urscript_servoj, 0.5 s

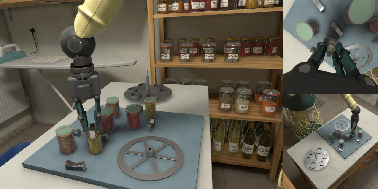R joints 131 -14 5 89 9 -40 83, 810 -38 119, 0 0 -100, -97 -25 -1, 24. Torso joints 627. Base. Camera 614 481 410, 7 -93 -37, -100 -6 -6
servoj([2.2787, -0.2522, 0.0868, 1.5606, 0.1506, -0.6952, 1.4488])
rq_move(201)
set_torso([0.627])
set_base([0.000, 0.000, 0.0000])

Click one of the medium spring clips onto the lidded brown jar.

servoj([2.3026, -0.2388, 0.1158, 1.5449, 0.1082, -0.7313, 1.3610])
rq_move(194)
